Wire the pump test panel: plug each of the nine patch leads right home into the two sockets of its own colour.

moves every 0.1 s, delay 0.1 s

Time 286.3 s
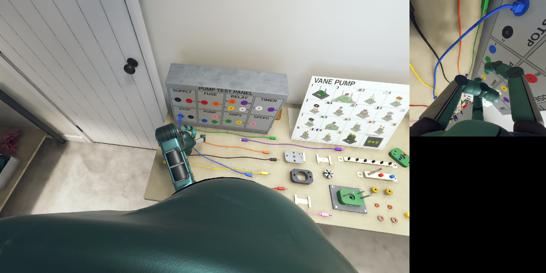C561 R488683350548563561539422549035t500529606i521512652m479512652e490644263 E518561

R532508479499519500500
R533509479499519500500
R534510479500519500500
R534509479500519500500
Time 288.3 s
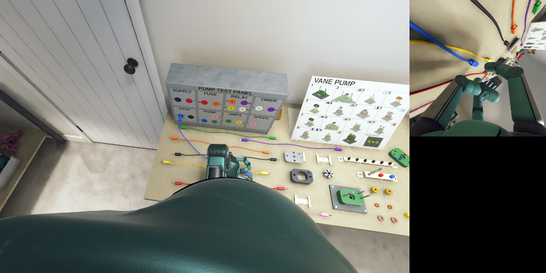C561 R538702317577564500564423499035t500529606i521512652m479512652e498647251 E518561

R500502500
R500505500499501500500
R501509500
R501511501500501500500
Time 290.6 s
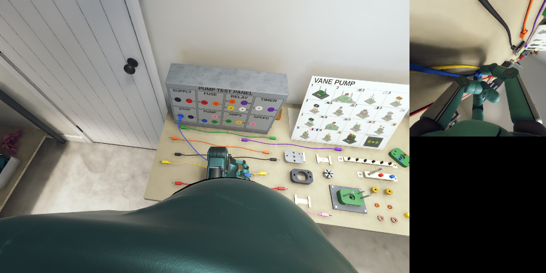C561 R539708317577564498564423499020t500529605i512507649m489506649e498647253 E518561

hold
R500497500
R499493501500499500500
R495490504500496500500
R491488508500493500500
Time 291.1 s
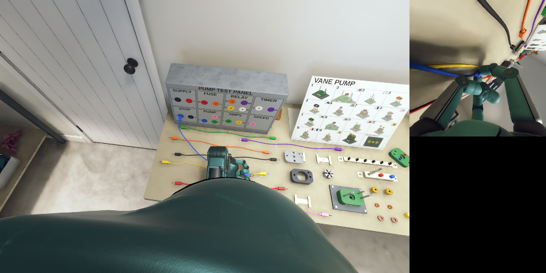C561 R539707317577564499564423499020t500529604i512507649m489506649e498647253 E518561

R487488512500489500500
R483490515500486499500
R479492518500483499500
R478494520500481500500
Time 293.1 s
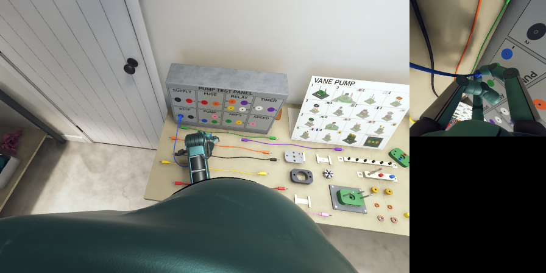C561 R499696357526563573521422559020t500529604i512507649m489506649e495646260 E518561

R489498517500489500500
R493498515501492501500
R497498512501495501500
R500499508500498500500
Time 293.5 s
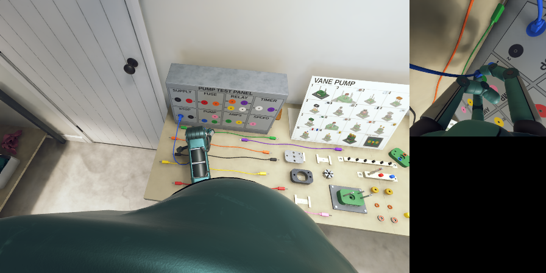C561 R493695364513562577510422562020t500529604i512507649m489506649e495644265 E518561

R500500505
R500500503
R500500502
hold
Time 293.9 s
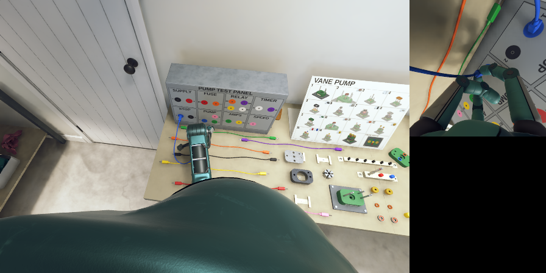C561 R493694367511562577509422562020t500529604i512507649m489506649e495644268 E518561

hold
hold
hold
R500500501500499500500
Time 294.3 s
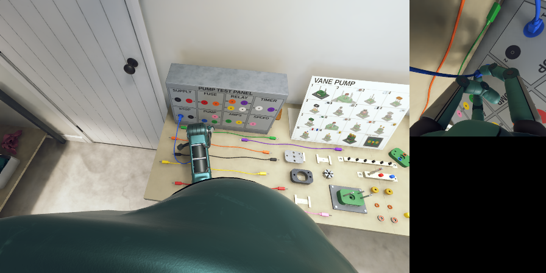C561 R493694367512562577509422562020t500529605i512507649m489506649e495644268 E518561

R500500502500498500500
R501500503500497500500
R501500504
R501500505
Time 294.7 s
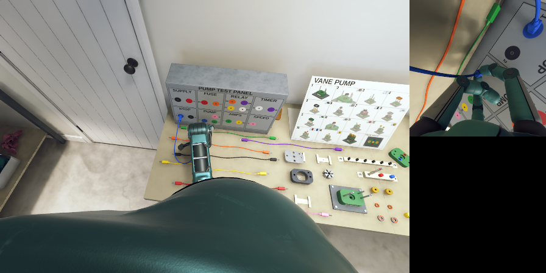C561 R493695368509562578507422562020t500529604i512507649m489506649e495643268 E518561

R501500505
R501500506
R501500506
R501500506
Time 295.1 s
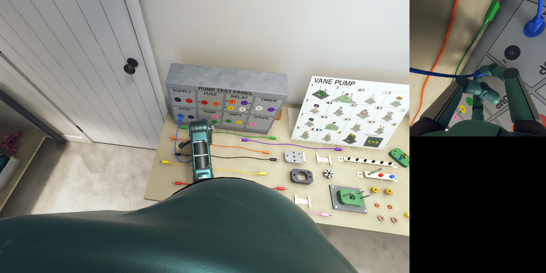C561 R494695370509562578507422562020t500529604i512507649m489506649e495643270 E518561

R501499506
R501499507
R501500508
R501500510501500500500
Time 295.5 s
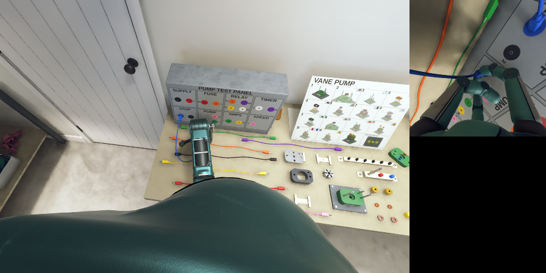C561 R494695372509563577507422562020t500529604i511507648m489506649e495642273 E518561

R502500511
R502500511
R502499512t500500502
R502499514
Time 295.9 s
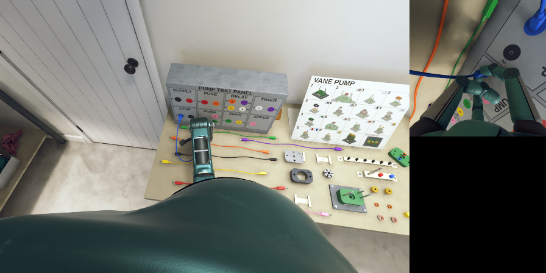C560 R495695374509562578507422562020t500529604i511507648m489506648e495642275 E518561

R502499516
R502500517
R502500516
R500502502500500500500t500500499
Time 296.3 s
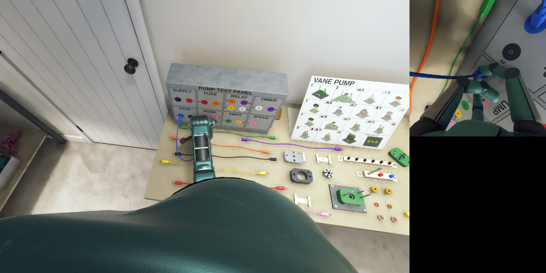C560 R495695376509563577507422562020t500529606i512507648m490506647e495641277 E518561

R500500502
hold
hold
hold
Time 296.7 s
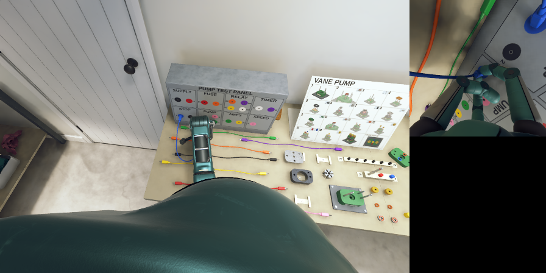C561 R495695375509563577507422562020t500529605i512507648m490506648e495641276 E518561

hold
R500500503
R500499500501500500500
R499499498
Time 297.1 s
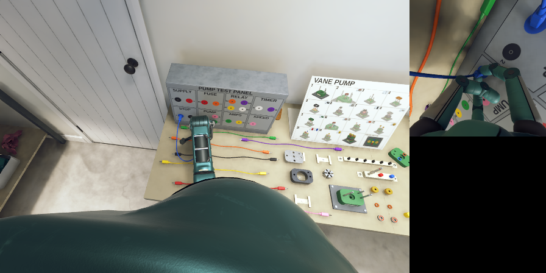C561 R495695375509563577507422562020t500529605i512507648m490506648e495641276 E518561

R499500497
hold
Rt500500499
hold
Ri500500498m500500498
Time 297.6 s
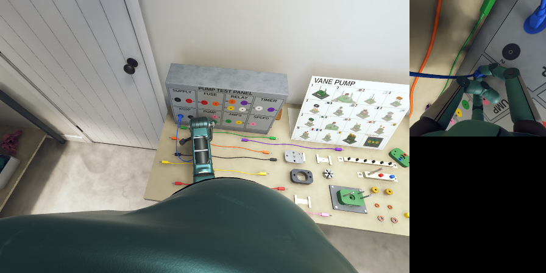C561 R494695374509562578507421561020t500529605i512507648m489506648e495641274 E518561

Ri509505498m491505498
Rt500500501
Rt500500502i509505498m491505498
Ri506503503m492504503
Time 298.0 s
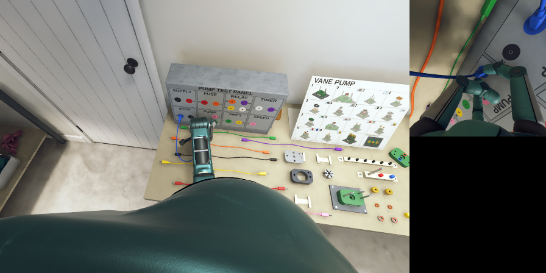C561 R494695374509562578507422562031t500529605i519511646m482510646e495641274 E518561

Ri501500504m497502504
Ri497498503m502499503
Ri498499503m502499503
Ri499499503m502499503
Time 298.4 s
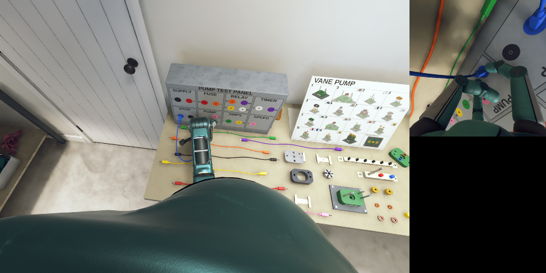C561 R494695374509562578507422562035t500529606i521512650m479512650e495641274 E518561

hold
hold
hold
hold
R500497497
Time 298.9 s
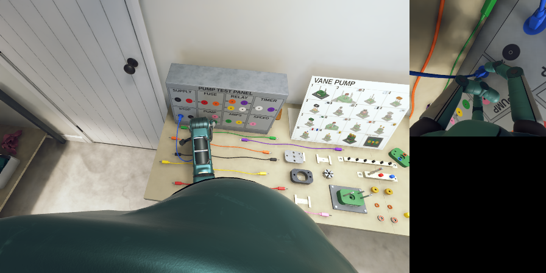C561 R494695374509562578507422562035t500529607i521512653m480512653e495641274 E518561

R500495494
R502493489500502500500
R506491486500505500500
R512491484500510500500
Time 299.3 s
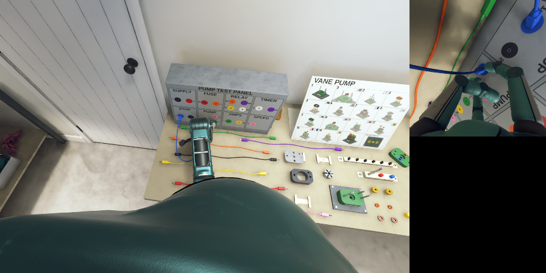C561 R495693371510562578508422562035t500529606i521512653m480512653e495642271 E518561

R518492484500513500500
R523494486500516500500
R527496487500518500500
R529498489500520500500
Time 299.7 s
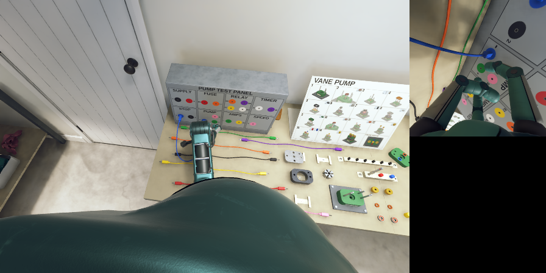C561 R502689365523562575518422559034t500529606i521512653m480512653e496644266 E518561

R529500488500520500500
R529502488499520500500
R530504488499520500500
R531504490500520500500
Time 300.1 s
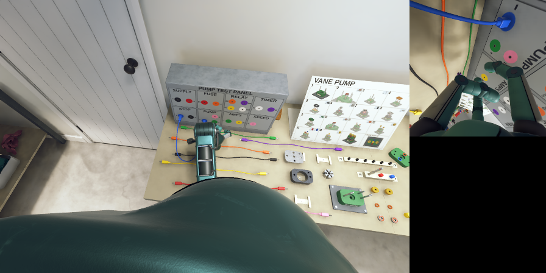C561 R514689359542562566534422552034t500529606i521512653m480512653e497644265 E518561

R532506489500519500500
R533506489500519500500
R534507489500519500500
R535507490500519500500
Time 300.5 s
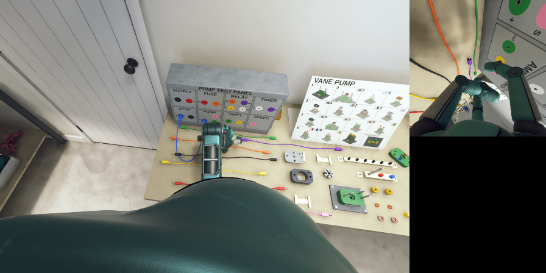C561 R528692354559563551548422541034t500529606i521512653m480512653e499644266 E518561

R537507490499520500500
R538507490499520500500
R538508491500519501500
R538507491500519501500
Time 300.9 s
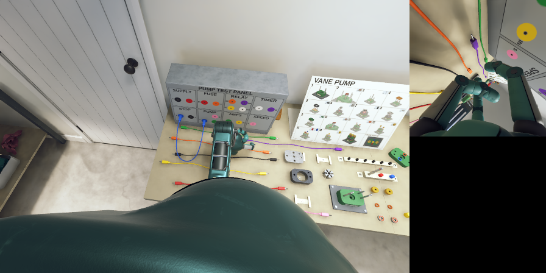C561 R543695349571563532557422527034t500529607i521512653m480512653e502643270 E518561

R536507492500518501500
R531507493500515500500
R524508495500511500500
R514508497500507500500
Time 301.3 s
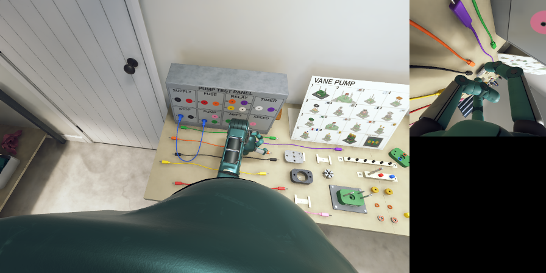C561 R558698345576564514563423511034t500529606i521512653m480512653e507640276 E518561

R507508498
R502506500500501500500
R500504500
hold
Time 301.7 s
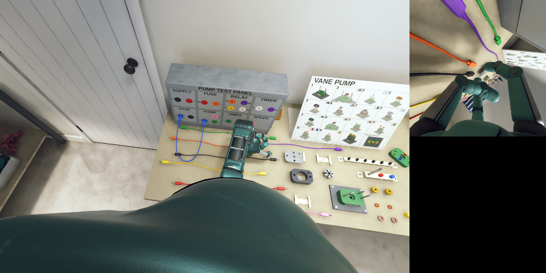C561 R562701344576564509564423507034t500529607i521512653m480512653e509639279 E518561

hold
hold
hold
R500502500
R500505500500501501500
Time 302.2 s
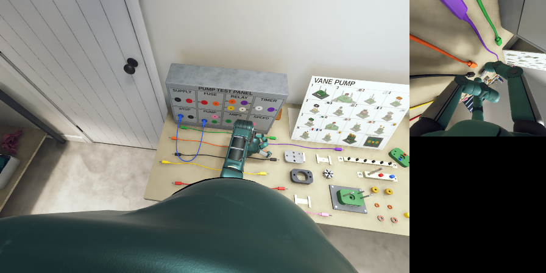C561 R562701344576564509564423507034t500529606i521512653m480512653e509639279 E518561

R500509500
R500511500
R500512500
R500511500
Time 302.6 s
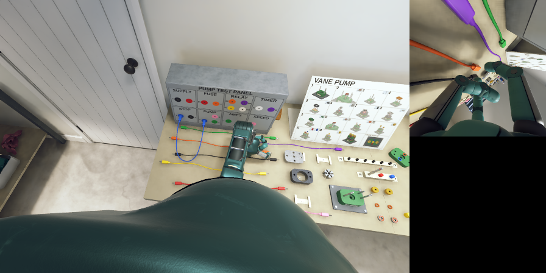C561 R562705344576565508564424507034t500529606i521512653m480512653e509638280 E518561

R500508500
R500505500
hold
hold
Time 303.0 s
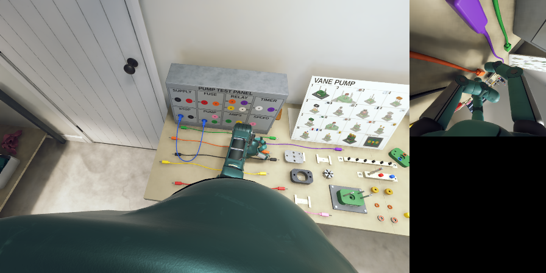C561 R562708344576565508564424507034t500529607i521512653m480512653e510637281 E518561

hold
Ri488493498m513493497
Ri482489490m518489490
Ri482489489m518490489
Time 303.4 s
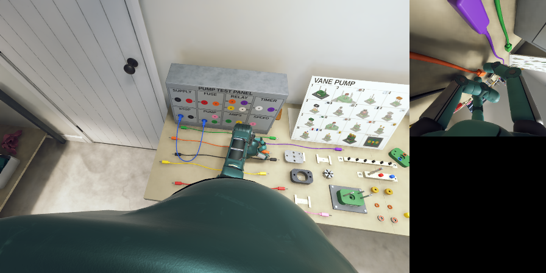C561 R562708344576565508564424507026t500529606i515509652m486508651e510637281 E518561

Ri482490488m517490488
Ri483490488m517490488
Ri483490488
hold
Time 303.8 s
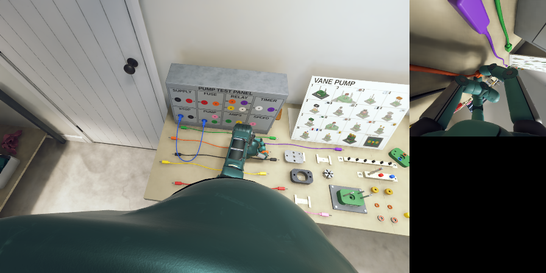C561 R562708344576565508564424507020t500529607i511506648m488507649e510637281 E518561

hold
Rt500500499
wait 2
R500497500
R502493500
R507486498500500499500
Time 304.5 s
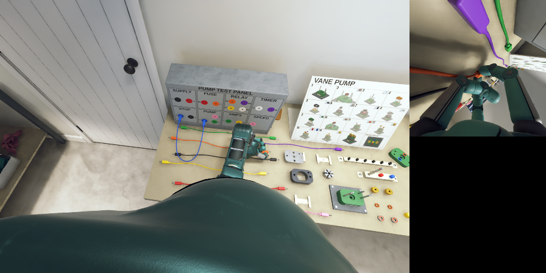C561 R562708344576565508564424507020t500529606i511506648m488507649e510638281 E518561

R515480497500499498500
R525475495500498496500
R534472493500498495500
R541470491501498494500
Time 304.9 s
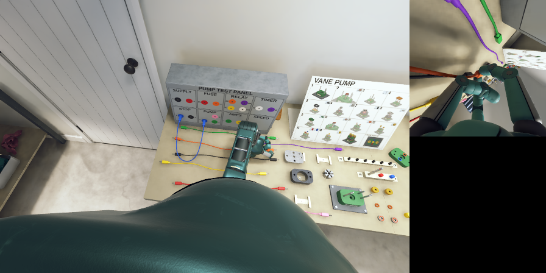C561 R568700343577563509562422507020t500529606i511506648m488507649e511639278 E518561

R544470490501497494500
R546470490501497493500
R544468491501497493500
R537465492501497492500
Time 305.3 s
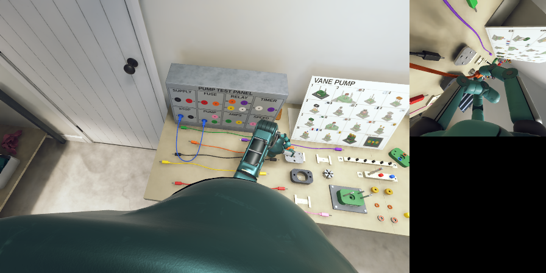C561 R586688339582556513555417509020t500529606i510506648m488507649e515639276 E518561

R527462493502496491500
R515457495502496488500
R503453497503496487500
R495449499504495485500
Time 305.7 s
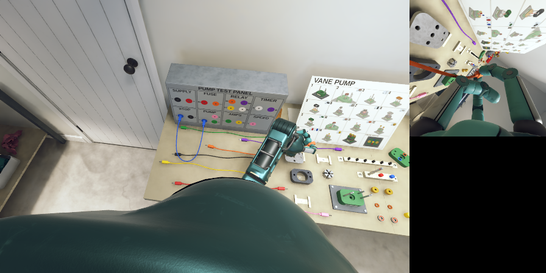C561 R598672336587545519544411510020t500529606i510506648m488507649e517639273 E518561

R491448499504495485500
R490447500504495485500
R490447500505496485500
R488447500505496485500
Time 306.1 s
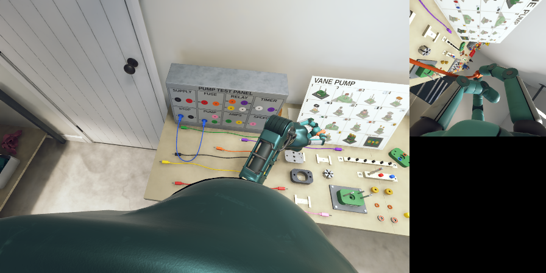C561 R595650336593525528524403507020t500529606i510506648m488507649e513642269 E518561

R484448501505496485500
R479450502505496486500
R474453502505497487500
R470456503504498489500
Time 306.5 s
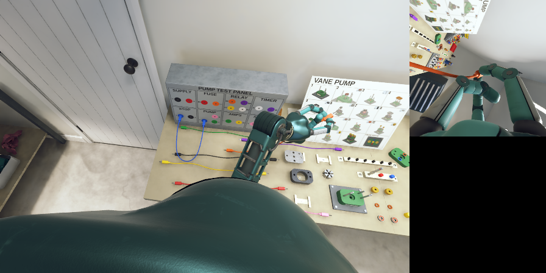C561 R588628337594504534504400501020t500529606i510506648m488507649e509643267 E518561

R468459504504499490500
R467460504504500490500
R466460503504500490500
R464460501504500490500
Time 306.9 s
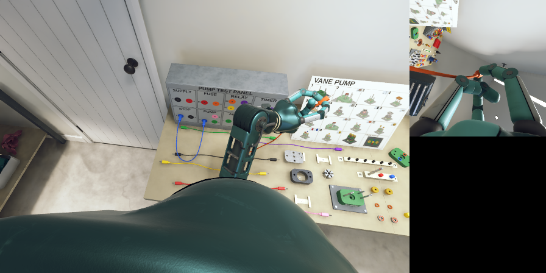C561 R575610338593488536489401496020t500529606i510506648m488507649e505643269 E518561

R462461500504500490500
R460463499504500490500
R458465497504500491500
R456472495504499491500
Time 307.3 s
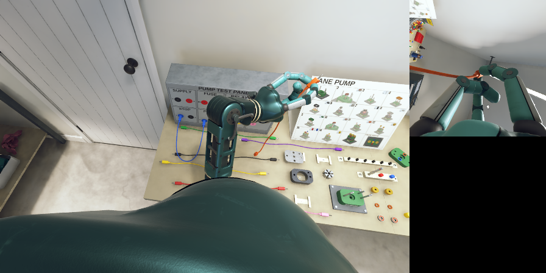C561 R560593338590474535475404490020t500529606i510506648m488507649e500642273 E518561

R455479493504498490500
R455488491504497490500
R454494489505496490500
R452498488505495490500
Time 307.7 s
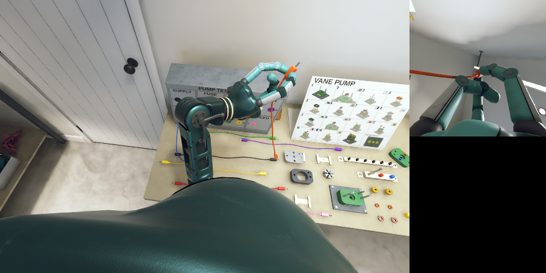C561 R541584336585460536463408485020t500529606i510506648m488507649e493642272 E518561

R451499488505494490500
R450500488505495490500
R449500489505495490500
R448500490505494491500
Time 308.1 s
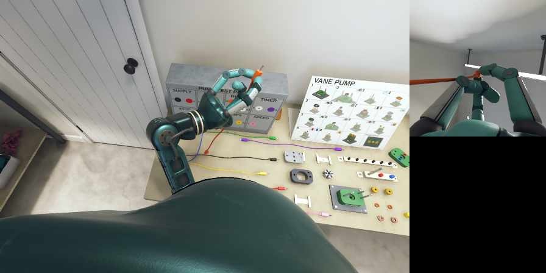C561 R520583331575447539453415475020t500529606i510506648m488507649e489645262 E518561

R447501491504493493500
R446502493503493495500
R446502495502492496500
R446503497502491498500
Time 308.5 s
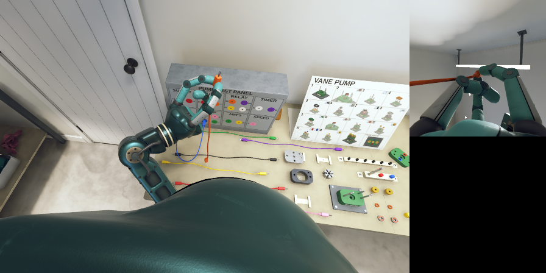C561 R498583327566437542447422466020t500529605i510506648m488507649e485645258 E518561

R446504498501491499500
R448504500500491500500
R451503501500490500500
R454503502500490500500
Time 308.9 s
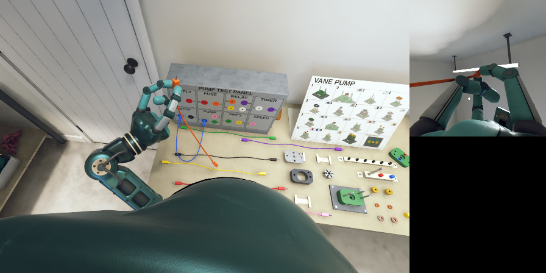C561 R475584327559436549451424458020t500529606i510506648m488507649e478643258 E518561

R458503503500490500500
R462503503500491500500
R467503503500493500500
R472502503500495499500
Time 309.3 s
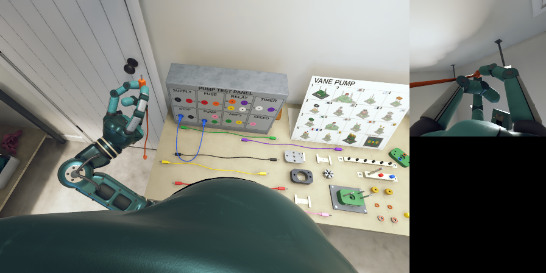C561 R457585328552436556457423452020t500529606i510506648m488507649e470641259 E518561

R476501502500496499500
R481500502
R485500501
R489500501
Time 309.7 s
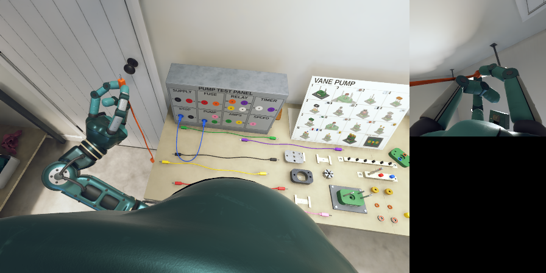C561 R447586329548435559460424450020t500529605i510506648m488507649e465639260 E518561

R493500501
R496500500
R498500500
hold
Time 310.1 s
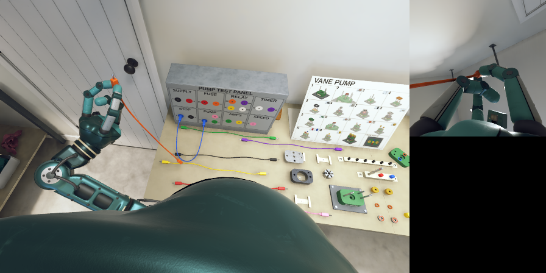C561 R443586330548435559459424450020t500529606i510506648m488507649e462638260 E518561

hold
hold
hold
hold
